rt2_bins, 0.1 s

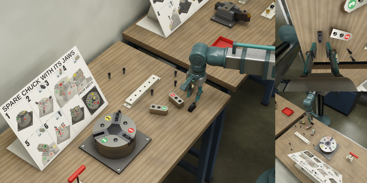R 246 -526 74, 1 0 -100, 2 -100 0, 28. Base. Camera 1376 56 1390, -55 -43 -72, -61 79 -1

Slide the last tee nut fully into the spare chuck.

0 128 128 128 128 128 128 181 128 128 128
